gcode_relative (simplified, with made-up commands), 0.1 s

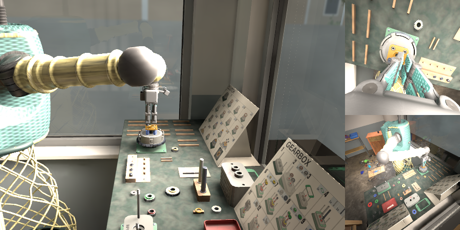R 578 -282 149, -1 0 -100, -47 -89 1, 8. Base. Camera -70 -1436 640, 52 79 -33, 84 -55 3

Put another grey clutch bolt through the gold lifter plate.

G91 G1 X-0.5 Y0.0 Z-5.3 A0.0 B0.0 C0.0 S0.1
